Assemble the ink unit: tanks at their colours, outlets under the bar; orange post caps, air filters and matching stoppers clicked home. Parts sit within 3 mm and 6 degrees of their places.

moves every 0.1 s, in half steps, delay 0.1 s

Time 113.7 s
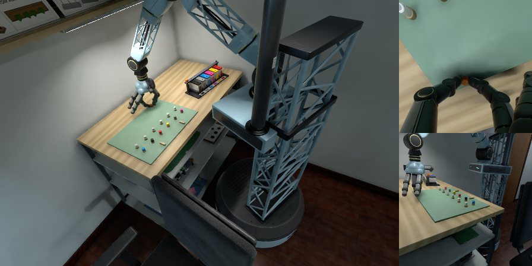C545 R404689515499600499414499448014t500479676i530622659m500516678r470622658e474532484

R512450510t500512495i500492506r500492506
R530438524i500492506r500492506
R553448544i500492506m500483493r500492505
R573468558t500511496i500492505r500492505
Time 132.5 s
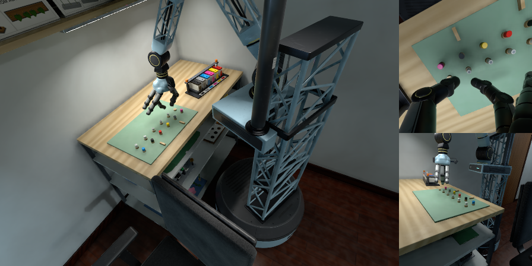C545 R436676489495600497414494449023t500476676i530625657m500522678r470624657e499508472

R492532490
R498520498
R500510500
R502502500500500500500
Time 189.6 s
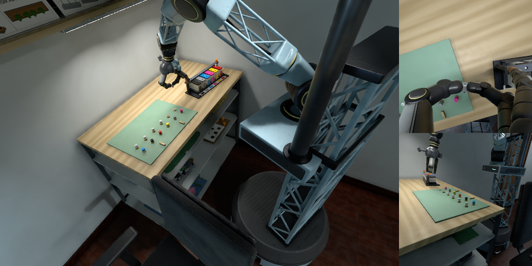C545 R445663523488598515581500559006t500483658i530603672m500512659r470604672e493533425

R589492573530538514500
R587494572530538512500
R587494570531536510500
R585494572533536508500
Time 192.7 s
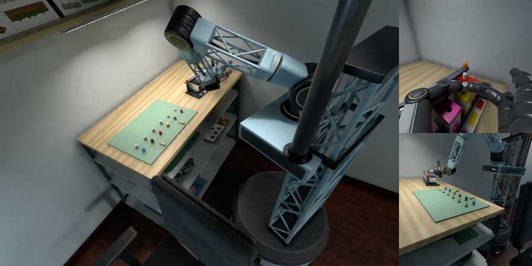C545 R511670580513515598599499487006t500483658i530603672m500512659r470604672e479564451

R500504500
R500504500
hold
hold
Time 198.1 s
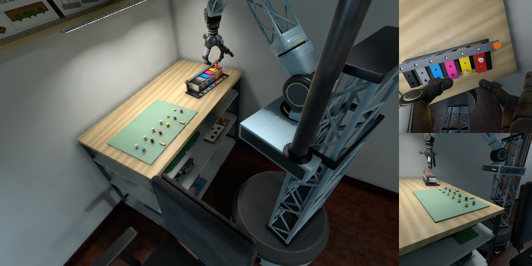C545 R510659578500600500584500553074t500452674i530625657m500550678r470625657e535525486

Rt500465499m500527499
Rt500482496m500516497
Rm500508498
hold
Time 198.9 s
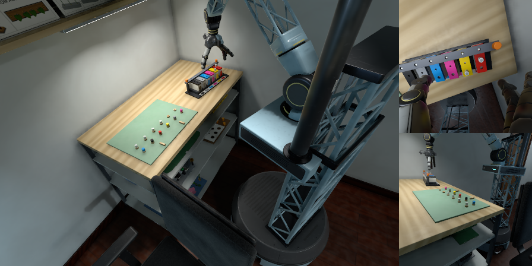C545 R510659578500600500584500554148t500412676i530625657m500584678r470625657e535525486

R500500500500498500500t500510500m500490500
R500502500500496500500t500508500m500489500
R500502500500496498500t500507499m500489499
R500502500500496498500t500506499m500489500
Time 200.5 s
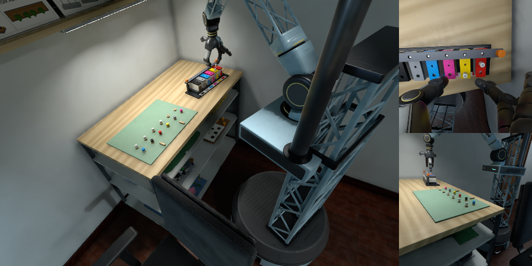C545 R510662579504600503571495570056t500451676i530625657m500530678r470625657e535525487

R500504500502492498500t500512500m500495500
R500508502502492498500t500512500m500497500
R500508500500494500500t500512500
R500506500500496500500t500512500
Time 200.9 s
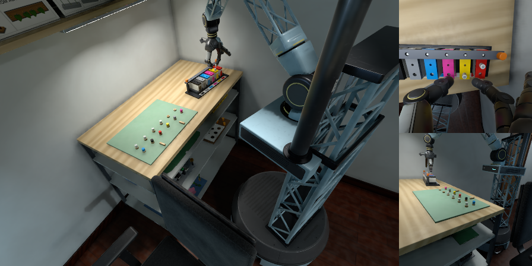C545 R510663579504600505567494574037t500463676i530625657m500524678r470625657e534525487

R500506502500496500500t500502500m500495499
R500506500502496500500t500509497i500495504m500483494r500495504
R500504500t500502500i500499500m500501500r500500499
R500502500t500505500i500501499m500504501r500501499
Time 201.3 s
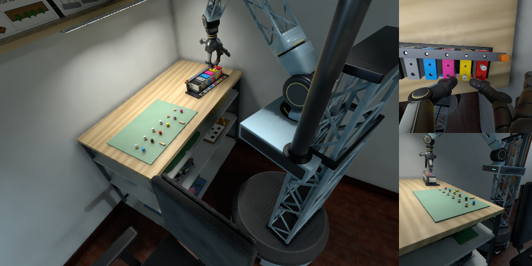C545 R510665579504600505565493576019t500472675i530623659m500514675r470622659e534526487

R500502500t500500501m500508503
Rt500506498i500498502m500491497r500498502
Rt500502500i500500501m500502500r500500501
R500500500m500503501
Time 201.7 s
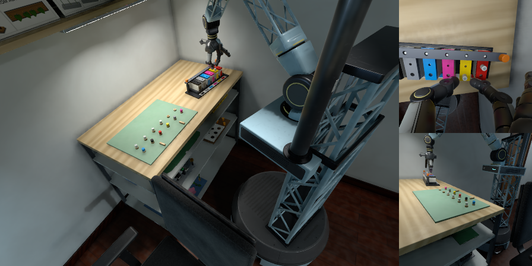C545 R510665579504600505565493576018t500475675i530623658m500517676r470623658e534526487

Rt500499501
Ri500501499
hold
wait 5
R502510500
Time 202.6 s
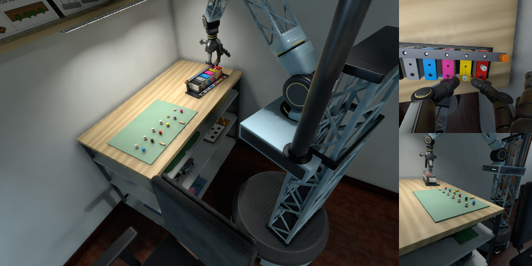C545 R510665579504600505565493576023t500475675i530625657m500522678r470624657e534526487

R502520500t500501500m500498500
R500526500t500504500m500495500
R500524498
R502516498t500504501m500495500
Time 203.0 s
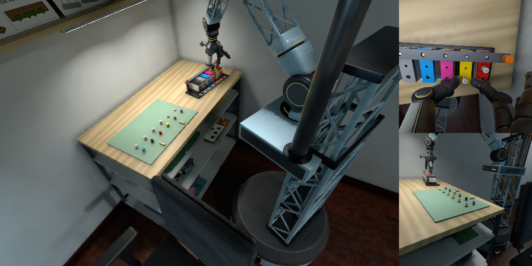C545 R510669579504600505565493576019t500477675i530625657m500520678r470624657e534528488

Rt500504501m500494500
Rt500504500
Rt500506500m500499500
R500498500t500506499
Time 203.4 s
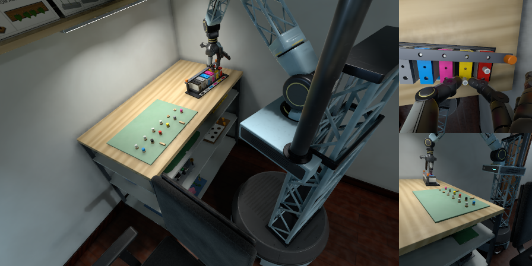C545 R510670579504600506565493576011t500481676i530625657m500516679r470624657e533528489

R500490500500496500500t500504499i500498501m500492497r500499501
R498478500500492500500t500506497i500493506m500484494r500494505
R495460503498482500500t500509495i500493506m500478490r500493506
R490452510498472500500t500510495i500492506m500480491r500492506
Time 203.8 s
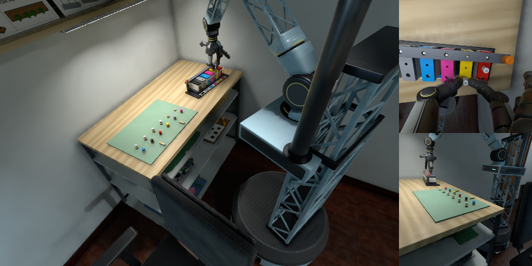C545 R510667579504600506562493578008t500483676i530621660m500514678r470622660e534527488

R482476519498466500500t500512495i500492506m500481492r500492506
R475510524498468500500i500492506m500482493r500492506
R478530520498478500500i500492505r500492505
R488526512500486502500i500492505r500492505
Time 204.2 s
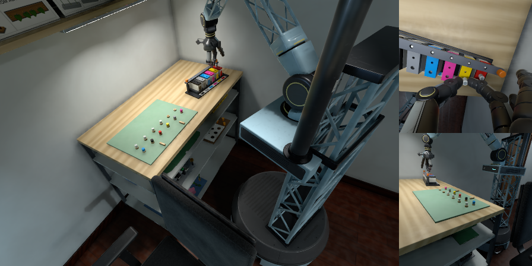C545 R506665583503600505543494590007t500483676i530612667m500513678r470612667e536527490

R495514505i500492505m500482492r500492505
R498508502i500492505r500492505
R498506500500500500500i500492504r500492505
Ri500492504r500494503
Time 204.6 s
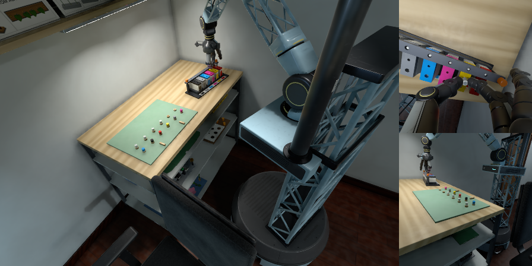C545 R505668584502600505539495592007t500483676i530602673m500513678r470603673e536530493

hold
hold
Ri500497501r500497501
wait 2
R502502500
R502504500
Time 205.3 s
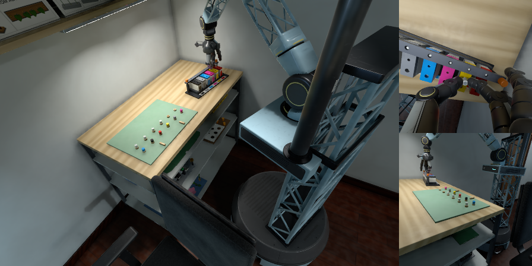C545 R505668584502600505539495592007t500483676i530594676m500513678r470596676e536530493

hold
R500504498
R502504498
R502506498
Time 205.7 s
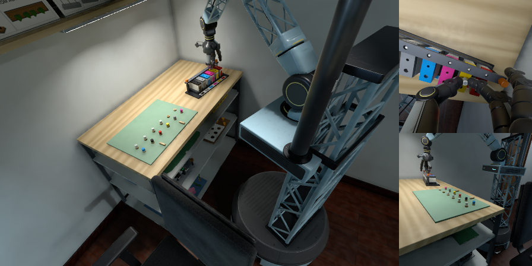C545 R505669584502600505539495592007t500483676i530594676m500513678r470595676e536531493

R502506500
R500506500
hold
hold
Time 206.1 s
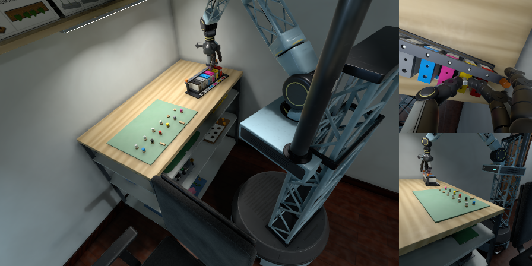C545 R505670584502600505539495592007t500483676i530594676m500513678r470595676e536531494

hold
R502500500t500506498m500491497
R502502500t500501500m500499500
Rt500499500m500501500
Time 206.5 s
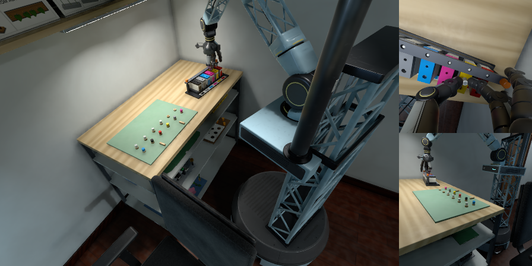C545 R505670584502600505539495592008t500483676i530594676m500514678r470595676e536531494

R500502500
Rt500498500m500500499
Ri500502499m500501500r500502499
Rt500495500i500504498m500505500r500504498
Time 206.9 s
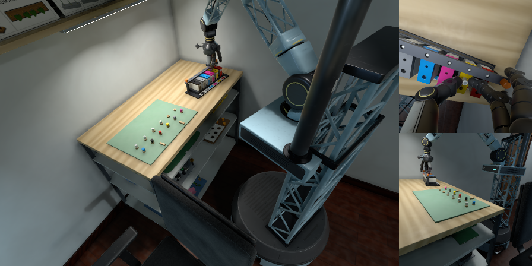C545 R505670584502600505539495592011t500481676i530594676m500515678r470595676e536531494

Rt500492500i500517491m500508500r500515492
Rt500494500i500520489r500520488
Rt500497500i500517490m500504500r500519488
R500496500i500514490r500515489
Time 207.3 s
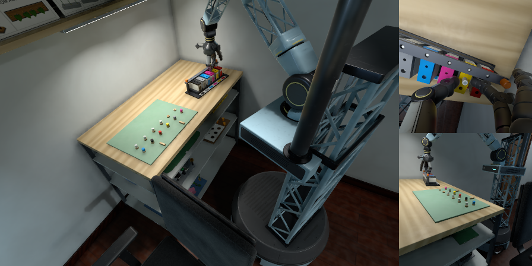C545 R505670584502600505539495592024t500475676i530611668m500522678r470611667e536531494

R500484500502494502500t500501500i500511492r500510492
R497470495502486502500i500509493
R486452477500470500500
R469448456500456498500r500502498
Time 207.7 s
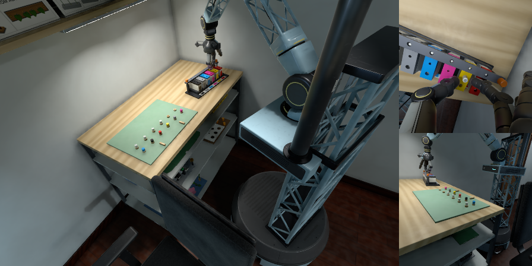C545 R505666583501600506532494595024t500475676i530624658m500523678r470623658e537529493

R452468430500446500500
R440496414498444500500
R435514407498442500500
R431516406500442500500
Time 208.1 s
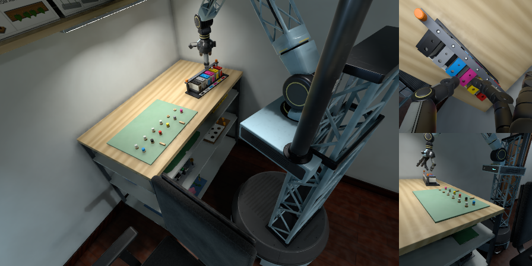C545 R494661568499600506494494600024t500475676i530625657m500523678r470624657e540522485

R434512405500444500500e498484477
R436512405500444500500
R435514407498444500500
R433512407498444500500
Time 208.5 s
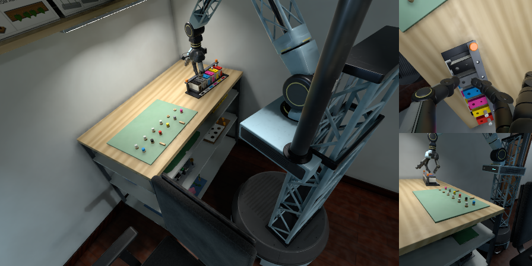C545 R481664549497600506453494588024t500475676i530625657m500523678r470625657e539518480

R433514407500444500500
R435514407500444500500
R433514407500442500500
R433514407498442500500
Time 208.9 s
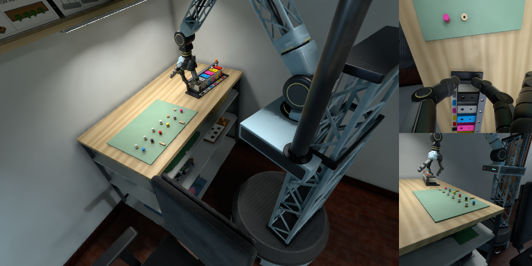C545 R466667529496600504421494561024t500475676i530625657m500523678r470625657e535517476

R436514405498444502500
R435512407500444502500
R435512407500444502500
R433514407500444500500
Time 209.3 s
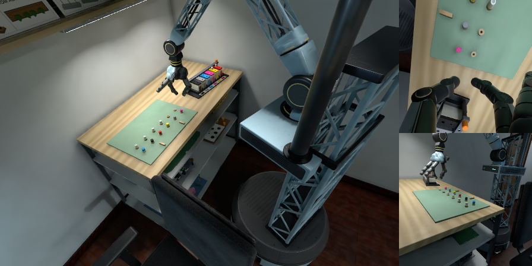C545 R453670509494600502403494524024t500475676i530625657m500523678r470625657e530518473

R435514407500444500500
R433514407500444500500
R433514407498444502500
R437518409498446502500
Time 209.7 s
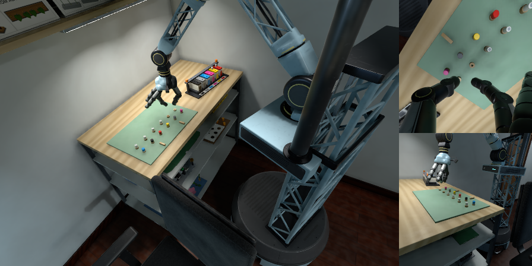C545 R439673489495600500402495482024t500475676i530625657m500523678r470625657e523522471

R447522423500454502500
R458528440500462500500
R471530460500474500500
R483528479500486502500
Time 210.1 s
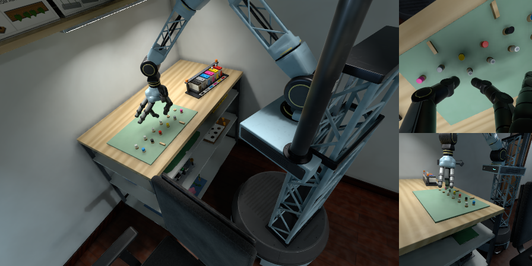C545 R428678474495600497413495452024t500475676i530625657m500523678r470625657e515528470

R494518489500494502500
R499510496
hold
hold
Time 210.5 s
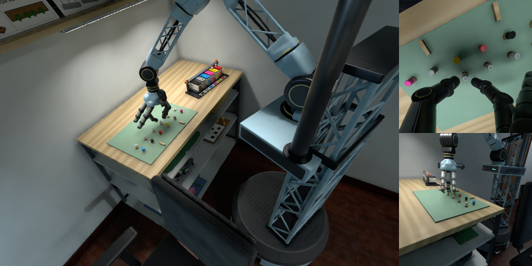C545 R426682472495600497415494448024t500475676i530625657m500523678r470625657e512531471

R502500500
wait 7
R502498500
hold
hold
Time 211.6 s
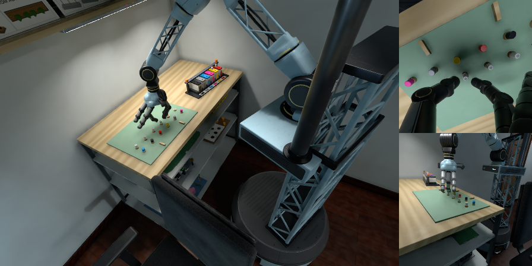C545 R427682472495600497415494448024t500475676i530625657m500523678r470625657e512531471

hold
R500510500
R498518500t500502500m500497500
R498524502t500505500m500494500
R498522502t500505500
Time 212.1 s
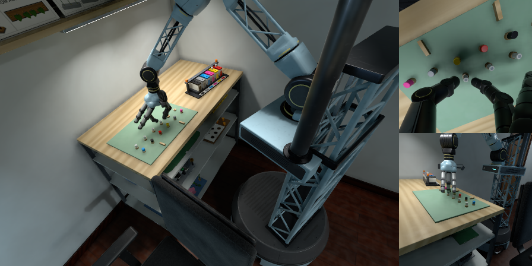C545 R426684472495600497415494448024t500475676i530625657m500522678r470625657e511532471

R500514500t500505500m500494500
Rt500505500m500494500
Rt500505500m500494500
Rt500505500m500497500
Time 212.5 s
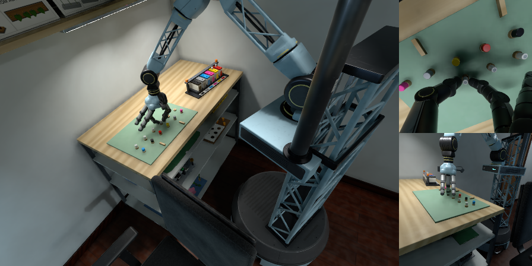C545 R426687472495600497415494448011t500481676i530625657m500516679r470625657e509534471

R500498500t500503499m500493497r500499501
R500486500t500507496i500496504m500486493r500495505
R504470503t500510495i500491507m500480491r500493506
R513450517t500511495i500491508m500482492r500493506
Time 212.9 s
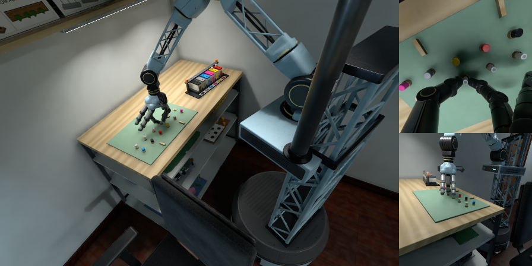C545 R426686472495600497415494448008t500482676i530624658m500514679r470624658e510533471

R526438537i500490507m500482492r500492506
R543448565t500511496i500494504r500492506
R558470584i500495503r500492506
R564486595i500492505r500492505
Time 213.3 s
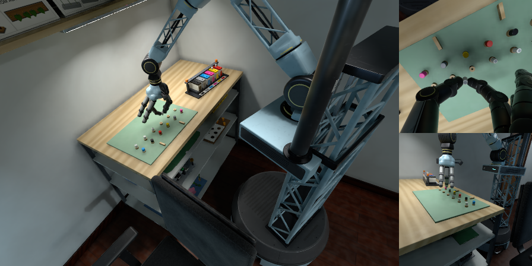C545 R431675479494600497415494448007t500483675i530611668m500513678r470615665e519526473

R566486595i500492505r500492505
R566486595i500493504r500492505e561494545
R566488595i500495502r500492504
R568488596
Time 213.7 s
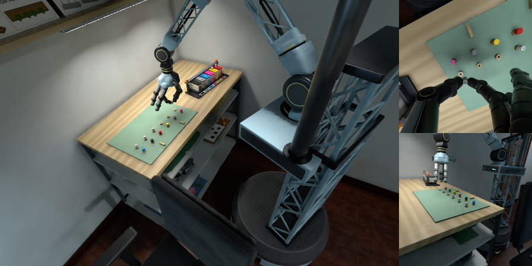C545 R445672499494600497415494448007t500483675i530603673m500513678r470605671e531524482

R567486593i500496502r500496502
R565486593i500495502r500495502
R564488595
R566488595
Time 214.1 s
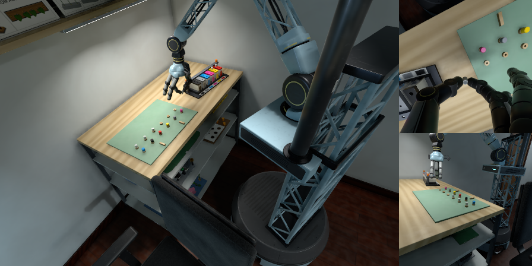C545 R459669519494600497415494448007t500483675i530598675m500513678r470599675e543523489

R566488595
R566488595
R566488595
R567488593
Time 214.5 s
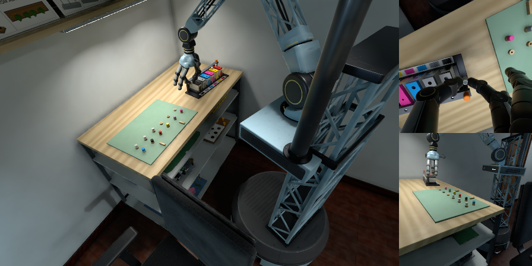C545 R473666539494600497415494448007t500483675i530595676m500513678r470595676e554524496

R567486593
R564488595
R565490593
R557500581
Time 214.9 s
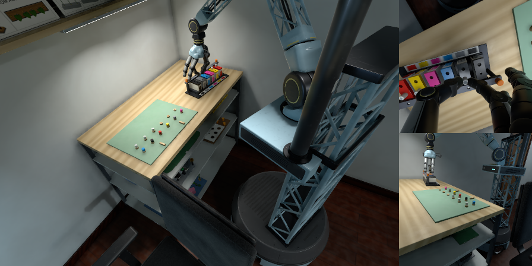C545 R487664559495600497415494448007t500483675i530595676m500513678r470595676e563527502

R547508567
R531516544
R520522526
R508518512
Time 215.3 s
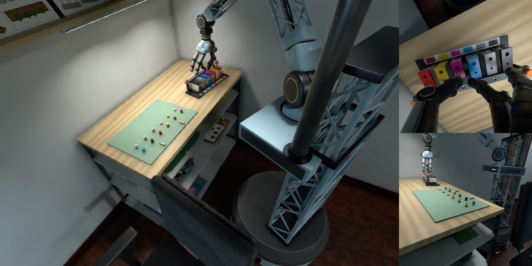C545 R497665573495600496415493448007t500483675i530595676m500513678r470595676e568531508

R503512505
hold
hold
hold
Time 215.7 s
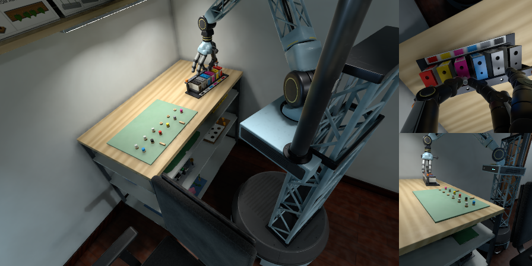C545 R498668575495600497415494448007t500483675i530595676m500513678r470595676e568533509

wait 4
R500502502500500498500
R500502502498500498500
R498504502498500498500
hold
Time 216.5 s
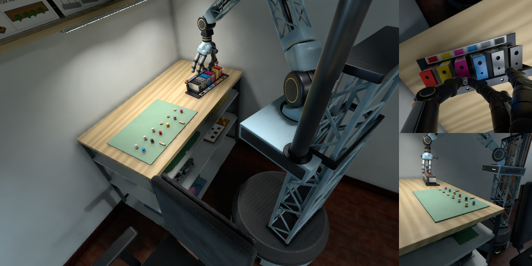C545 R498668575496600496415494448007t500483675i530595676m500513678r470595676e568534509

R500504502
R500504502
R500506502
R500504502
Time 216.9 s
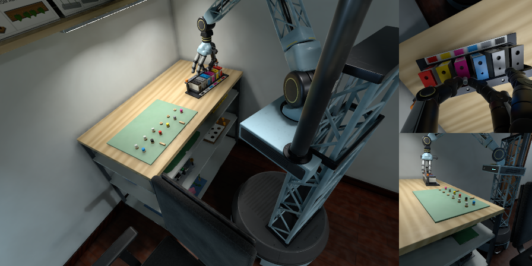C545 R498669575496600496415495448007t500483675i530595676m500513678r470595676e567534510

hold
R500502500
hold
hold
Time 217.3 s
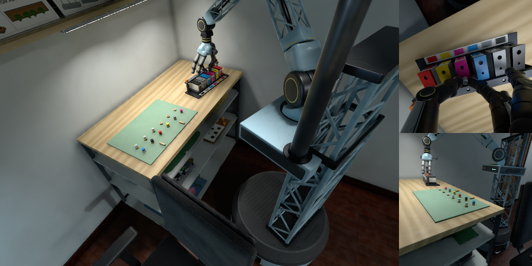C545 R498670575496600496415495448007t500483675i530595676m500513678r470595676e567535510

Rt500508497m500486495
R500500500t500503499m500495498
Rt500499500m500501500
hold
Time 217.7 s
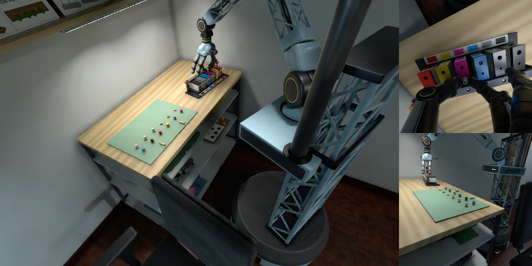C545 R497670575496600496415495448008t500483675i530595676m500514678r470595676e567535510

Rt500499500
Rt500499500m500500499
Rt500497500m500502500
Rt500492500i500510495m500508500r500510495
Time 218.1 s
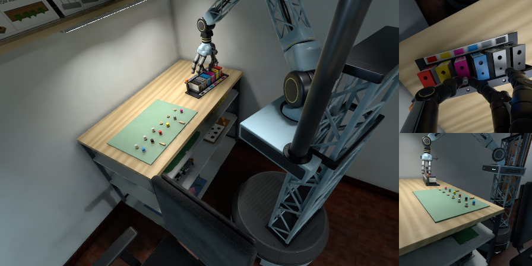C545 R497670575496600496415495448011t500481676i530595676m500516678r470595676e567535510

Ri500519489r500519489
Rt500496500i500520488m500505500r500520488
Ri500519487r500519488
R500496500i500513491
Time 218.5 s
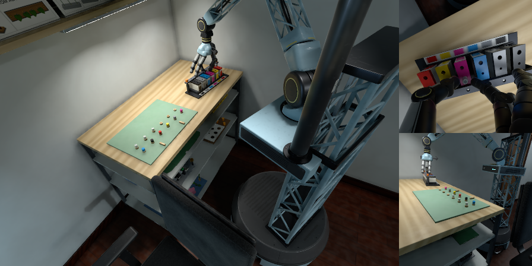C545 R497670575496600496415495448024t500475676i530610668m500523678r470610668e567535510

R500486498i500508494r500509493
R494476489i500504496
R477472467
R460480442
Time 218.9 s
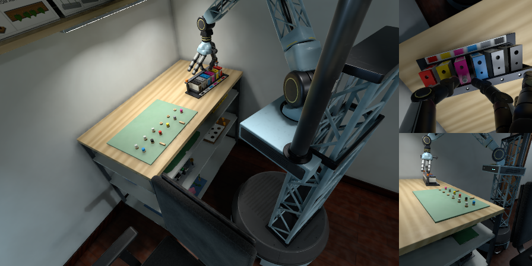C545 R497667575496600496415495448025t500475676i530623659m500523678r470623658e567533509

R447494421i500502499r500501499
R441504412
R439508410
R439508410e468486476
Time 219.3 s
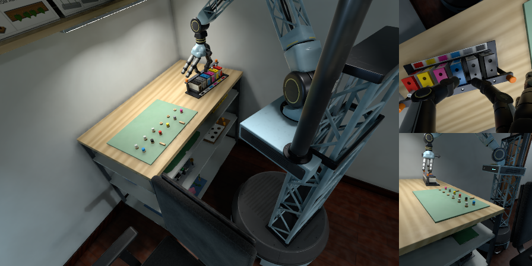C545 R487666560496600497415495448025t500475676i530626656m500523678r470624657e561528503

R439508410
R439510410
R439508412500500502500
R439508410
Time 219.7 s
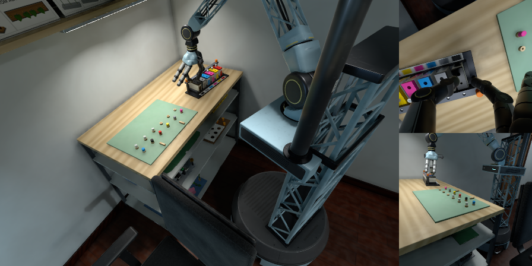C545 R474667541496600497415495448025t500475676i530624657m500523678r470625657e553525497

R441508410
R439510410
R439508410
R439508410
